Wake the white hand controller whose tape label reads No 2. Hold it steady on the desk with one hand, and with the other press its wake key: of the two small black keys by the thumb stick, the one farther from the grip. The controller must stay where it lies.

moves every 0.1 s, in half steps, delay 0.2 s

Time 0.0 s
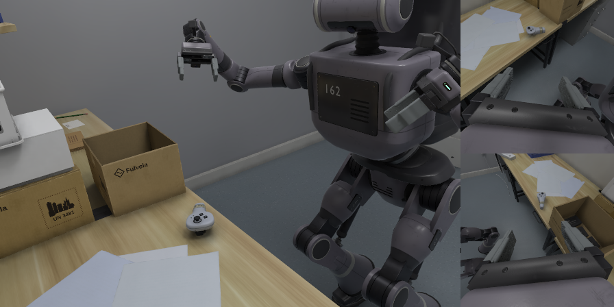C523 R472564556504556417403481483094e503588636 L574574440424563516531514594094e653599417

hold
R500506485 L488510499
R500516461503502501500 L467526495500500500481
R501526436504504500500 L443542494
R501532419504504500494 L426550495503500501462
R504534409505504502500 L416548502e480492489
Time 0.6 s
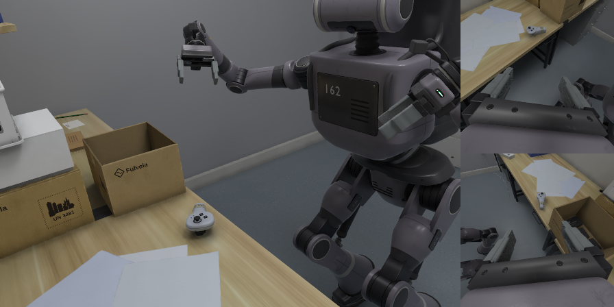C523 R472567551503557418403481483094e502589634 L569577439424563516531514594094e653600417

R505536406505506502500 L411544506503498501500e453498483
R506536408504506500494 L409538512505492502479e426514485
R508536409504504500500 L407534517507480501500e406526489
R509540406505504502494 L403530523506472499482e384530494
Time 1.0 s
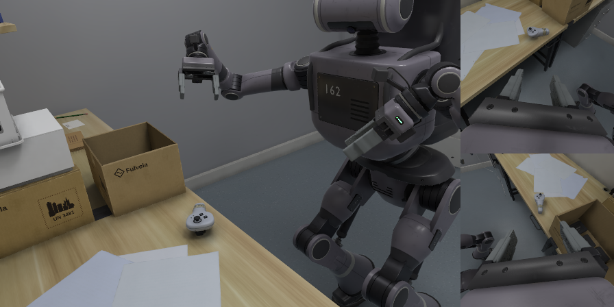C523 R472574531499561420403481486082e496591623 L551588440424563516530512595041e648598415

R508542409505506502500 L403524527506470499500
R508544409505506502494 L404520529508468499481
R507546412505506502500 L404518531505468498500
R506550414504506500494 L403516534505468498500
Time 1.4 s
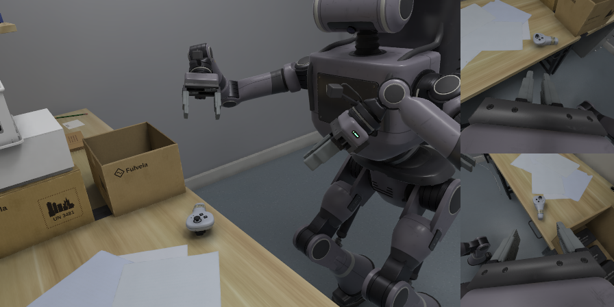C523 R474583511496564423402481489070e491594609 L530594445422563504511507599004e625604414

R502556416504506500500 L403516534505468498500
R500562419505506502494 L405518533504468498500
R496568425505506502500 L406522530504470498500
R492574432505504502500 L408530525504470498500
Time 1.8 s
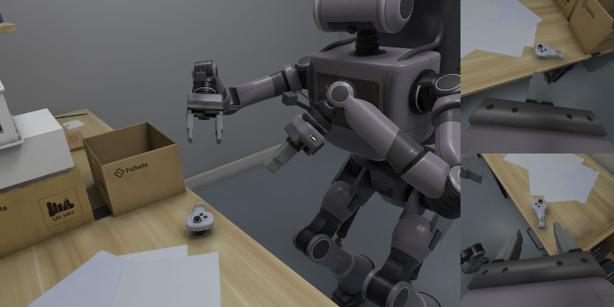C523 R474594492492567426402480492058e490596594 L510598452424565489488503599000e599606421

R487582440505504502500 L410542518504468498500e427490554
R485578452504506500500 L423546510504472498500e448486540
R486568467 L441546500504480498500e468490527
R489548481 L463536495503488501500e485490511
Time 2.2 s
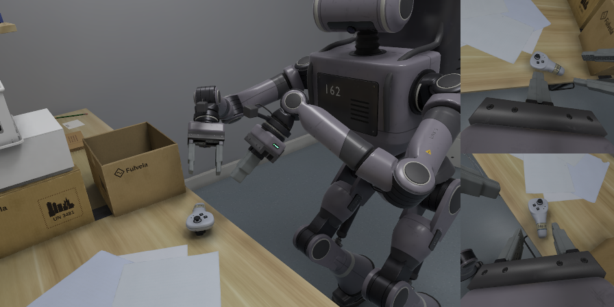C523 R472610478489570429402479495058e492601582 L490606457430566474467501594000e581605432

R494526492 L482520495e497488497
R499510498 L495506498e500492496
Le499496498
hold
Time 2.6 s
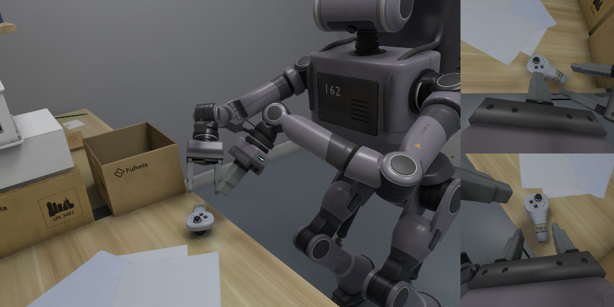C523 R471619474488570430402480496058e493604579 L484612457432567470460500592000e577602435

L499500498
hold
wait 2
R494508492501500502497 L498502496
R486520484501500502495 L495506493
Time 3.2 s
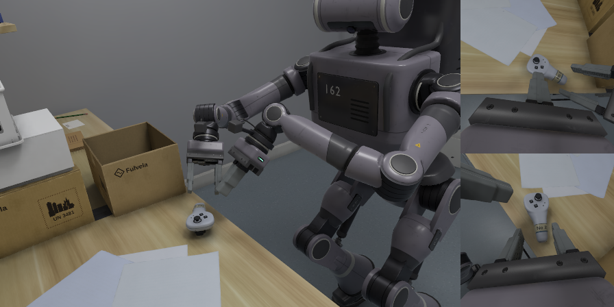C523 R470619474488570430402480496058e493605579 L484612457432567470460500592000e577602435

R487530480 L492510492501500497500
R489534481500502500500 L492512492
R493532484 L492512492
R495526489 L495514493
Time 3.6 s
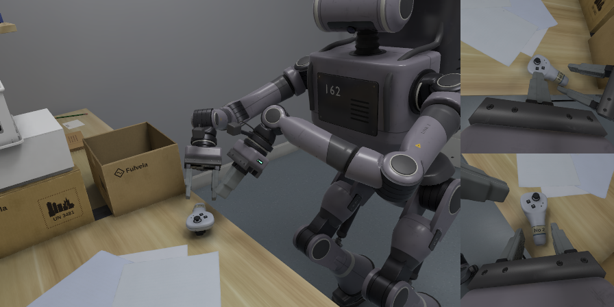C523 R468623471488570430402479496053e494605576 L483613455432567470460500592000e577602435

R497520493 L494512496
R498512495 L497510497
R497506499500500500497
L500502500
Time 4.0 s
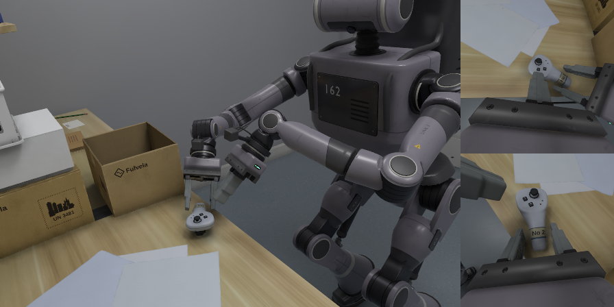C523 R467629469487570430402479496053e495607574 L481616454432567470460500592000e577603435

hold
R500500500500500500481
hold
hold
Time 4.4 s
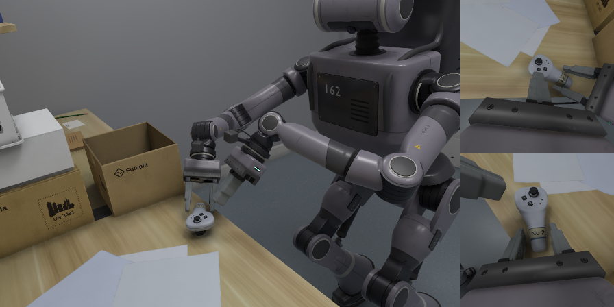C523 R467629468488570430402479496050e496607574 L481617454432567470460500592000e577603435

hold
L484500494
L466500487501500502500
L457508482
L460518483
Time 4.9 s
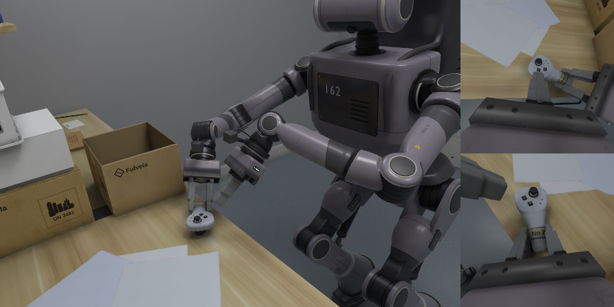C523 R467629468487570430402479496033e496607574 L480617453432567470460500592000e577603436

L472524491
L487522495
L497516499
L500510500
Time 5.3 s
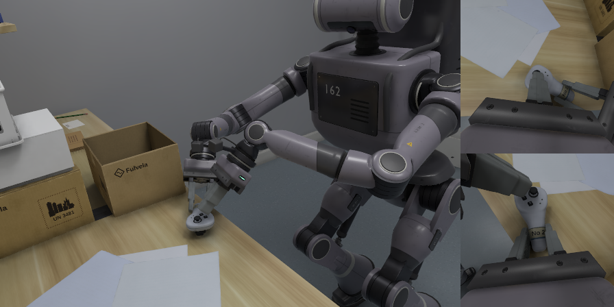C523 R467629468488570430402479496033e496607574 L472620450432567471460500592000e573602439

hold
L501508497
hold
hold
hold
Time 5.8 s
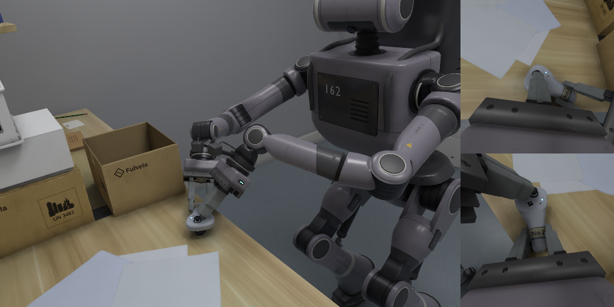C523 R467629468487570430402479496033e496607574 L471621450431566471460500592000e574603439

L504490500
R500498500500500500518 L508472503
L514456507
L522448510500500500524
L529452511
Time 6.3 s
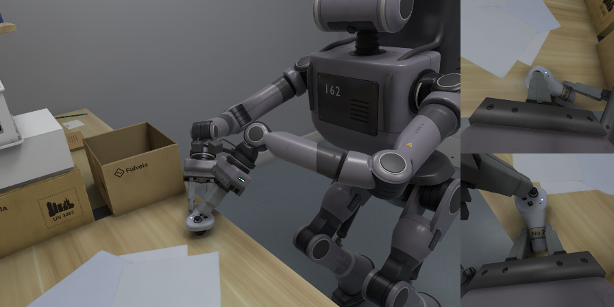C523 R467629468487570430402479496033e496607574 L472619450432567471460500592000e573602439

L534456513500500500540
L538460516500500500540
R501498502 L540462517500500500540
R503486507 L541466519500500500540
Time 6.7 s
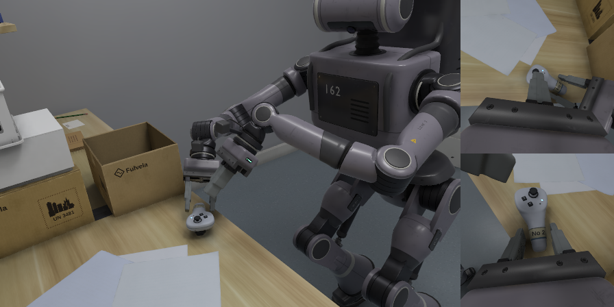C523 R467629468487570430402479496051e496607574 L478609453432567471460499592000e574598436

R506472515502500499522 L543470518499500498540
R513452525 L538476516499500498529
R517436534500500500540 L527482512
R524422544500500500540 L515490509
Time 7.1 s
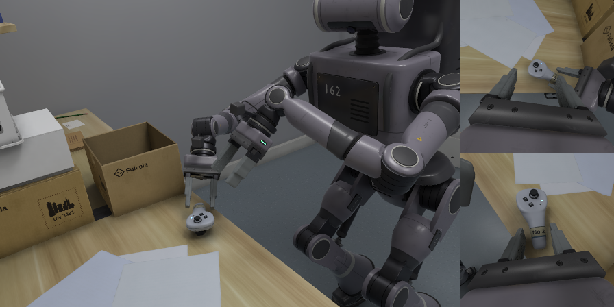C523 R468626470487571430402479496051e495606575 L487601457432567470460500592080e576596433

R532418549500500500516
R535432544
R529448535
R517472519
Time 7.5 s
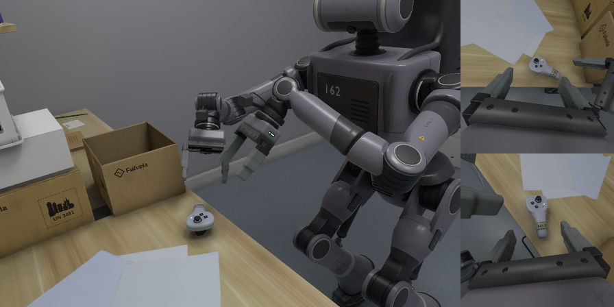C523 R473610479487570430402479497091e492601582 L491599459432567470460500592094e577595433

hold
R500502500
hold
hold
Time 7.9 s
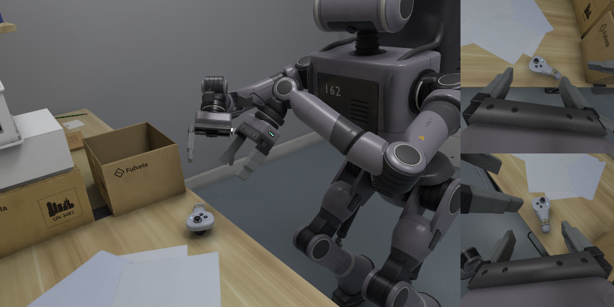C523 R477603484487570430402479497094e491599585 L491599459432567470460500592094e577595433

hold
hold
hold
R500500500
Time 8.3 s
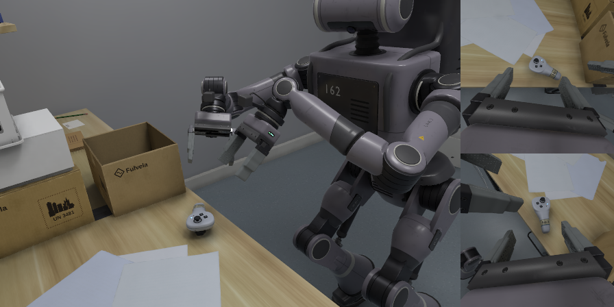C523 R477603484487570430402479497094e491599585 L491599459432567470460500592094e576595433

hold
hold
hold
hold
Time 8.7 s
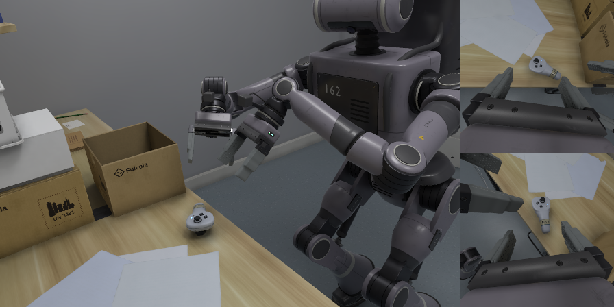C523 R477603484487570430402479497094e491599585 L491599459432567470460500592094e576595433

done
